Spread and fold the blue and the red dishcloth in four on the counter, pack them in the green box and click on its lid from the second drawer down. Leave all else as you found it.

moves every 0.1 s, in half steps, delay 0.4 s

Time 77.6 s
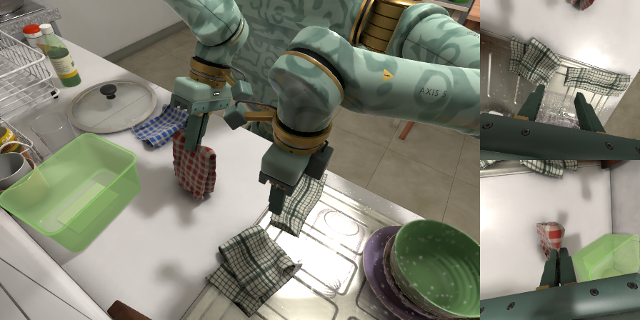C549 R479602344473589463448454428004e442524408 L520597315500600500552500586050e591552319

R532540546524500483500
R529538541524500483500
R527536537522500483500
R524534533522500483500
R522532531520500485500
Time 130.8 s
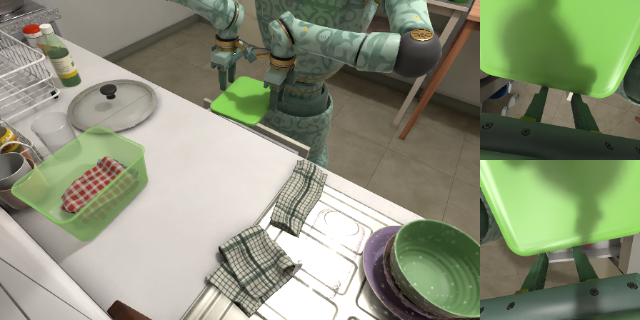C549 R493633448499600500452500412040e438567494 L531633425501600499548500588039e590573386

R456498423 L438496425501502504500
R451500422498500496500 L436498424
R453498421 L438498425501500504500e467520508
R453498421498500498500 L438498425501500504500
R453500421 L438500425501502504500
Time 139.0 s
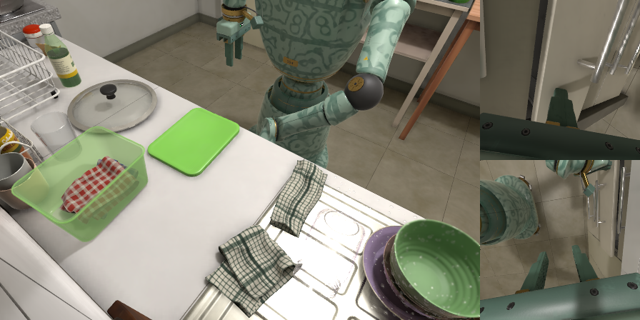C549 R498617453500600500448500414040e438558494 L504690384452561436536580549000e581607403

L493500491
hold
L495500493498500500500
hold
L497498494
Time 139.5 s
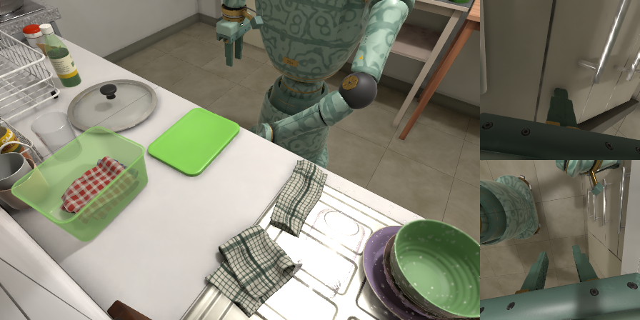C549 R498617453500600500448500414040e438558494 L500689378451558435534582547000e578608405

L507494509502500500500e503490490
L520486528506500497500
L539478553511500493500
L551472566513500490500
L554466574513500490500e543482476
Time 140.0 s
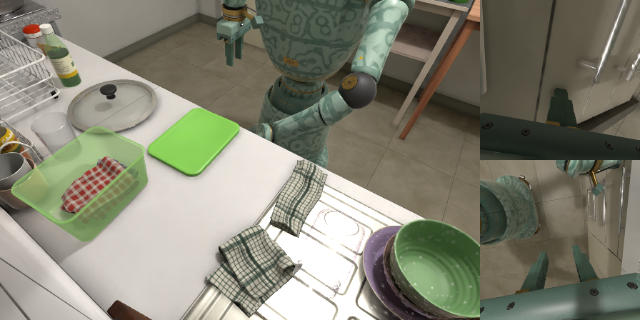C549 R498617453500600500448500414040e438558494 L500689378451558434534582546000e578607404

L554460574515500488510e539480477
L551446568518500486508e535474475
L546436563520500485514e531468474
L541426553520500485500e525460475
L537422550522500483510e519456475
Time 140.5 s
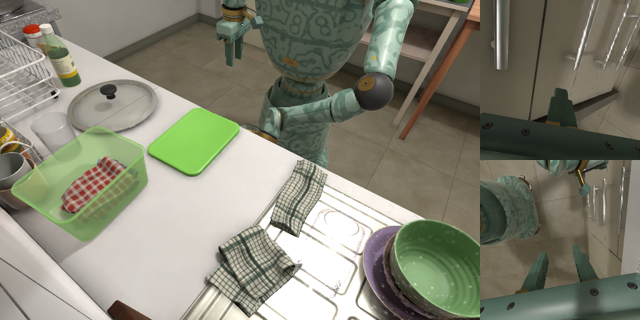C549 R498617453500600500448500414040e438558494 L511682394456567441540574554000e588603398

L536420548522500483500e511454476
L536418548522500483508e505450477
L536418548522500483500e501446480
L536416548522500483507
L536416546522500483500
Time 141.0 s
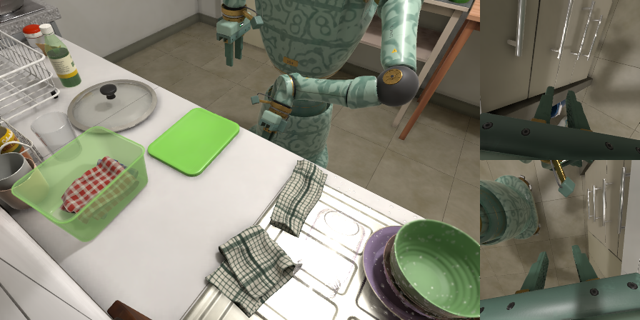C549 R498617453500600500448500414040e438558494 L521666407465581453548559565021e594595392

L536414542522498483504
L533414534524496481500
L532418528526494481500
L531420522528492480500
L531424518528490480500
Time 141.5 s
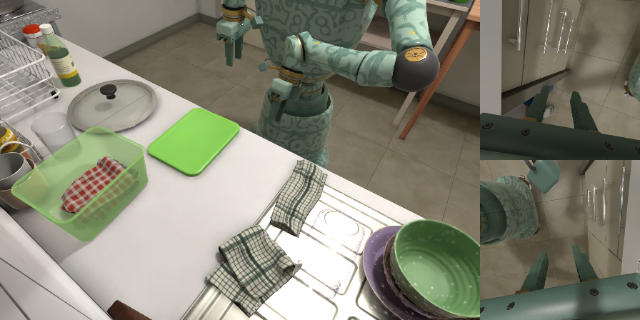C549 R498617453500600500448500414040e438558494 L531644420477593471555537575036e595580387

L524436513524492483500
L517454508519494488500
L508474503
hold
hold
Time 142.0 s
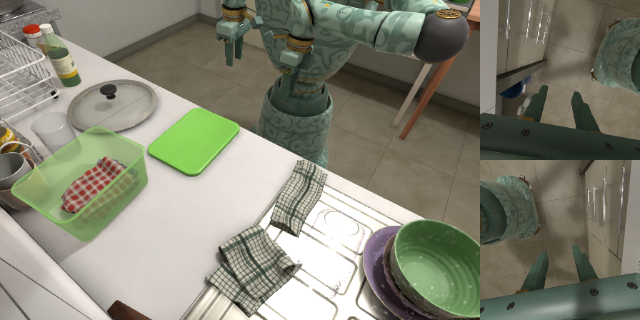C549 R498617453500600500448500414040e438558494 L539623426494599492554510583040e597561385

hold
hold
B502500500
B504500500
B506500500
B507500500
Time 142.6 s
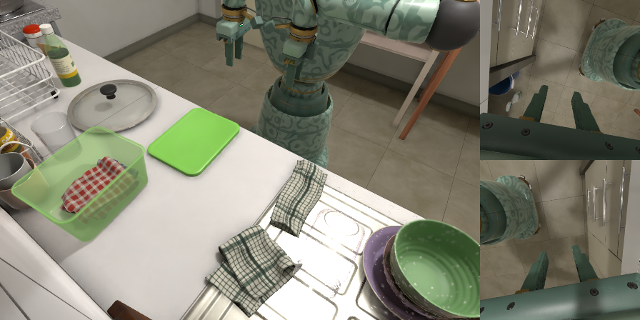C549 R498617453500600500448500414040e438558494 L541617427499600500552501585040e599557385

B509500500
B511499500
B513499500
B514500500
B516500500
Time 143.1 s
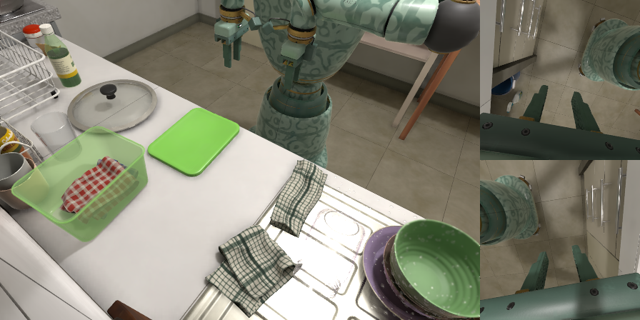C549 R496617451500600500448500414040e436558492 L539617425499600500552501585040e598557383

B517499500
B519499500
B520499500
B521500500
B522500500
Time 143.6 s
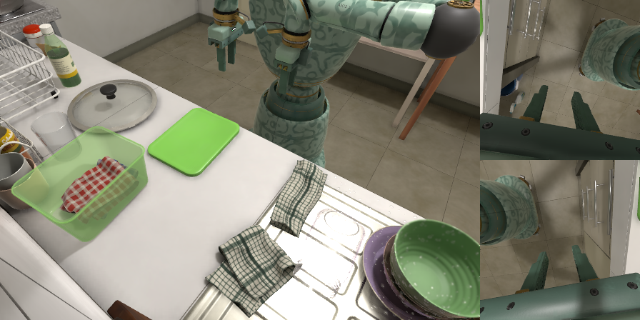C549 R491617444500600500448500414040e431558485 L534617418499600500552501585040e592557376

B523499500
B524499500
B524499500
B524499500
B525499500
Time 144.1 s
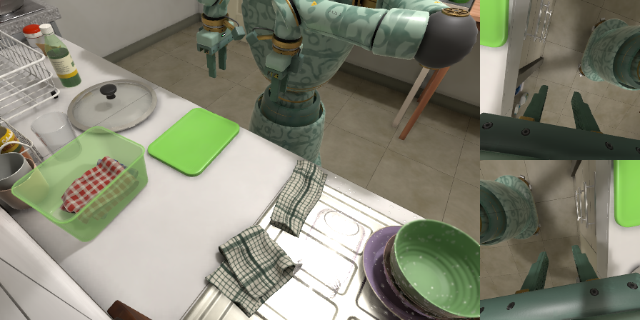C549 R485617436500600500448500414040e426558478 L528617410499600500552501585040e587557369

B525499500
B525500500
B525500500
B525499500
B524499500
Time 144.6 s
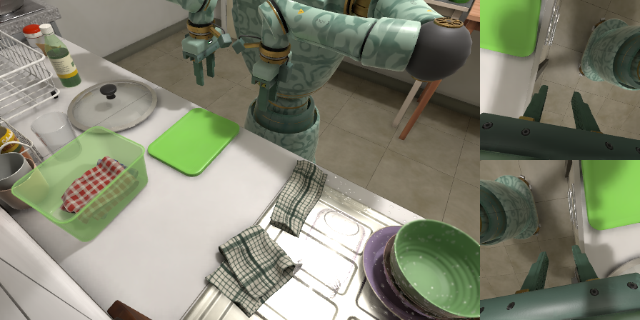C549 R477617426500600500448500414040e418558468 L520617400499600500552501585040e579557358

B523499500
B523499500
B522499500
B521500500
B520500500
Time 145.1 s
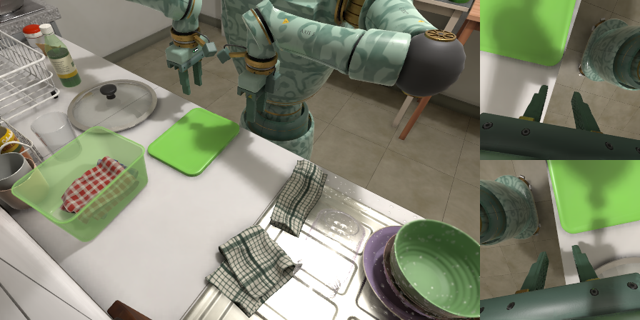C549 R469617415500600500448500414040e410558457 L512617389499600500552501585040e571557348

B518499500
B517499500
B515500500
B514500500
B512499500
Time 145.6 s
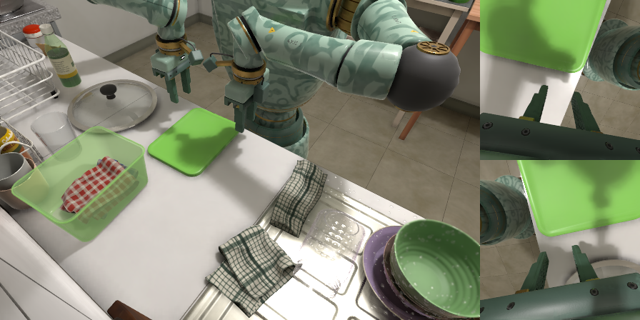C549 R462617406500600500448500414040e403558448 L506617380499600500552501585040e564557339

B511499500
B509500500
B507500500
B505500500
B503500500
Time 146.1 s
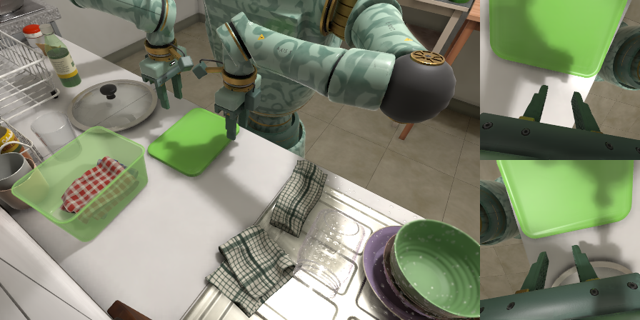C549 R458617400500600500448500414040e398558442 L501617374499600500552500585040e560557332

hold
hold
hold
hold
R500518500 L500518500
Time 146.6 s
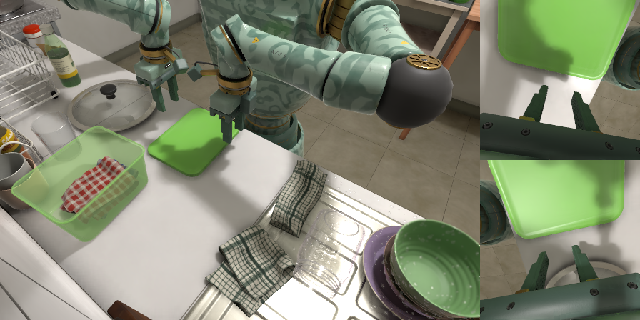C549 R456617398500600500448500414040e396558439 L499617372499600500552500585040e558557330

R502536500500502500500 L500536500500502500500
R502544498 L502544502
R502542498500502500500 L500542502500502500500
R502536500 L500534502
R504526499 L498526502
